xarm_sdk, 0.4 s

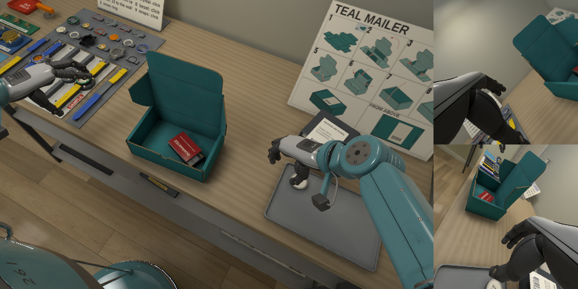R 525 -287 105, 0 2 -100, 47 88 2, 49, tips 15 15 125, 21 79 125, 4 79 126. L 441 241 152, 49 -12 -87, -84 22 -50, 96, tips 15 12 123, 22 -104 125, 4 -106 125. Base. Camera 208 -257 652, 47 21 -86, 47 -88 4
right.set_servo_cartesian([525.3, -286.7, 105.1, 178.8, -0.5, 152.1])
right.set_gripper_position(433)
right.move_thumb(15.3, 15.0, 124.9)
right.move_index(21.2, 78.6, 125.5)
right.move_middle(4.1, 79.3, 125.6)
left.set_servo_cartesian([441.1, 241.3, 152.3, -149.9, 0.1, -104.6])
left.set_gripper_position(850)
left.move_thumb(14.9, 11.9, 122.7)
left.move_index(21.5, -104.4, 124.7)
left.move_middle(4.2, -106.1, 125.3)
base.move(0.0, 0.0, 0.0)

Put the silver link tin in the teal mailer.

right.set_servo_cartesian([564.5, -335.8, 100.7, 178.9, 0.0, 150.7])
right.set_gripper_position(432)
right.move_thumb(15.3, 15.6, 124.4)
right.move_index(21.2, 78.9, 125.7)
right.move_middle(4.1, 78.6, 125.5)
left.set_servo_cartesian([441.2, 240.9, 152.6, -149.9, 0.1, -104.6])
left.move_thumb(14.9, 12.0, 122.7)
left.move_index(21.5, -106.3, 124.4)
left.move_middle(4.3, -106.3, 125.3)
base.move(-0.1, 0.0, 0.0)
